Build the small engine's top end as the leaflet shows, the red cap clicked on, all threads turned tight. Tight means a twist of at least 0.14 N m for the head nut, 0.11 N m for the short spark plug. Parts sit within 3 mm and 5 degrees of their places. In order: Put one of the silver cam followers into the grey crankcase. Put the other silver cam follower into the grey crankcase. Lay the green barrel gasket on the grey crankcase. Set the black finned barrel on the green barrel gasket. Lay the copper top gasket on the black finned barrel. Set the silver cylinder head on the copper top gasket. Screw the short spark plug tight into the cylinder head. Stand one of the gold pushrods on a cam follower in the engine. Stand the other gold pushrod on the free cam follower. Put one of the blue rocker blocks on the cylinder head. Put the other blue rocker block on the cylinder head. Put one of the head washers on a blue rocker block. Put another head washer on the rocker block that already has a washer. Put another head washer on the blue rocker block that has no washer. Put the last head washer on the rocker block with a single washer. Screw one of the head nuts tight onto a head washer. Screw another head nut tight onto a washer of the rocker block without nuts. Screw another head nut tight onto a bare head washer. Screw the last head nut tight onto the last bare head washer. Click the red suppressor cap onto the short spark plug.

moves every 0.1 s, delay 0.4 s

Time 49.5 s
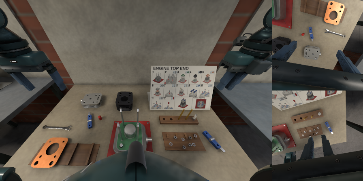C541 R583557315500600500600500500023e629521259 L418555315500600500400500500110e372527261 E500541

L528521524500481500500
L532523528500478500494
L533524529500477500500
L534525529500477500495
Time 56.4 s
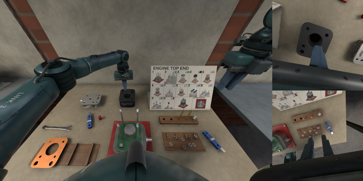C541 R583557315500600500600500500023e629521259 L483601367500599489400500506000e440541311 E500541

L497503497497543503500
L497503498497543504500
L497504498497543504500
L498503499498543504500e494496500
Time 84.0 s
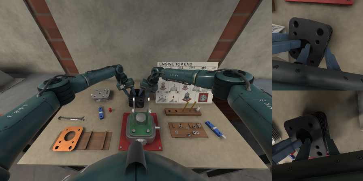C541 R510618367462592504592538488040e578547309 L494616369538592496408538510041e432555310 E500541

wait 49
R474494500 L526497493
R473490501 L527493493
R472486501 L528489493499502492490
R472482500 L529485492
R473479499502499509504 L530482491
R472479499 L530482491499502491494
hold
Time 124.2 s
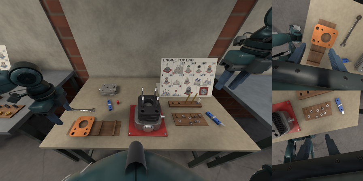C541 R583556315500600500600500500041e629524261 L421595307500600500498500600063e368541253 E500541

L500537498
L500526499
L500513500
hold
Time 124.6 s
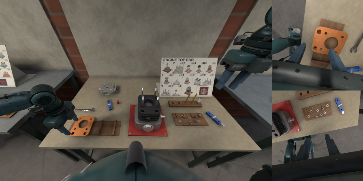C541 R583556315500600500600500500041e629524261 L421617305500600499500501600063e369544254 E500541

hold
hold
hold
L501507504
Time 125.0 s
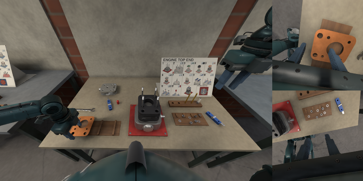C541 R583556315500600500600500500041e629524261 L421622305500600500500500600063e369545255 E500541

L503514508501499501500
L502516506
L501512502500500500500
L500506500
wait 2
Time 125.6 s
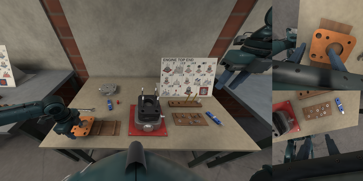C541 R583556315500600500600500500041e629524261 L422625307499600500499500600063e370547259 E500541

L500500500500500500472
hold
hold
hold
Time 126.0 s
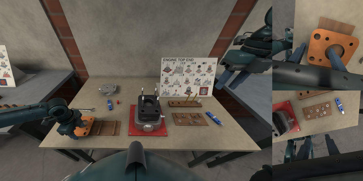C541 R583556315500600500600500500041e629524261 L422628308500600500500500600063e370547259 E500541

hold
hold
hold
hold
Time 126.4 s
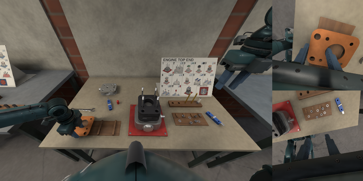C541 R583556315500600500600500500041e629524261 L422628308500600500500500600046e370547259 E500541

L500490500
L501479501
L502466501
L503457501
L506451501
L511450501
L518451502
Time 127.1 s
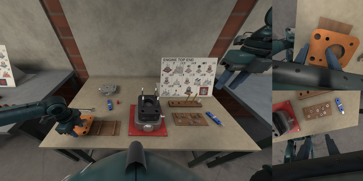C541 R583556315500600500600500500041e629524261 L422620308500600500500500600046e370546257 E500541

L525454503e508486520
L531459504e511484528
L536463504
L541469504
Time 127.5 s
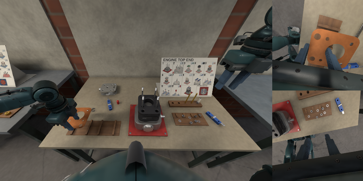C541 R583556315500600500600500500041e629524261 L427599308500600500500500600046e370541259 E500541

L545474505500500499500
L548479505
L550483505e534484539
L550485505e538485537
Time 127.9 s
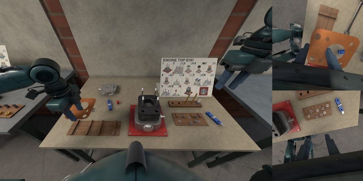C541 R583556315500600500600500500041e629524261 L439584309499600500500500600046e377535273 E500541

L550486505e542485534
L551486505500501499500e543486530
L551486505
L550486505
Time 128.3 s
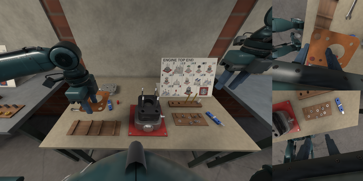C541 R583556315500600500600500500041e629524261 L463575311499600500500500600046e391529290 E500541

L550486505
L550487505
L551488505e549489512
L551490505501500500500e550488508
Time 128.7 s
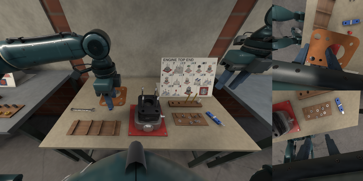C541 R583556315500600500600500500041e629524261 L482570313500600499501501600046e410523302 E500541

L550493505e550491505
L548500505e547496502
L542507505
L528513504
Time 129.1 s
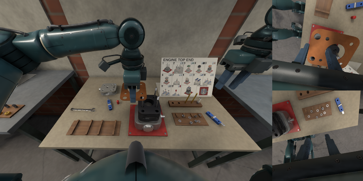C541 R583556315500600500600500500041e629524261 L506564315500600499501501600046e432519307 E500541

L514517502
L504512501
L501504500
L500500500
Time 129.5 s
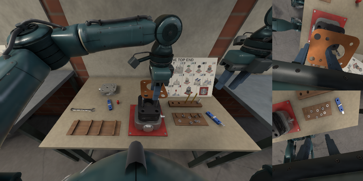C541 R583556315500600500600500500041e629524261 L523565317499600500501500600046e449519308 E500541

hold
hold
hold
L490499501
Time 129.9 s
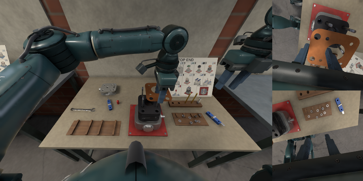C541 R583556315500600500600500500041e629524261 L525569317500600500501500600046e450521308 E500541

L481500501500501500500
L480503501
L486505500
L493506500
L497507501
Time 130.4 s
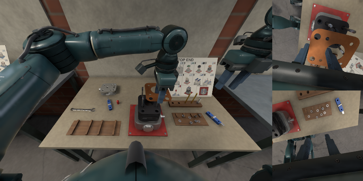C541 R583556315500600500600500500041e629524261 L522569317500600500501500600046e446521309 E500541

L499508500
L500507500
L500504500
hold
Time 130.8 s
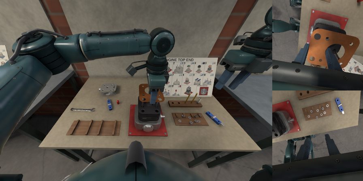C541 R583556315500600500600500500041e629524261 L517572317500600500502500600046e442523309 E500541

hold
hold
L500509500
L500520500
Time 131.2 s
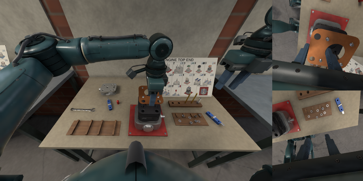C541 R583556315500600500600500500041e629524261 L517574317500600500502500600046e442524310 E500541

L500526500499500500500e499510502
L500526500
L500522499
L500517499
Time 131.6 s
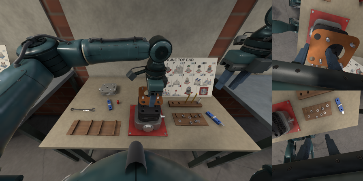C541 R583556315500600500600500500041e629524261 L517578317500600500502500600046e442526310 E500541

L500512500
L500509500500500500511
L500505500
hold
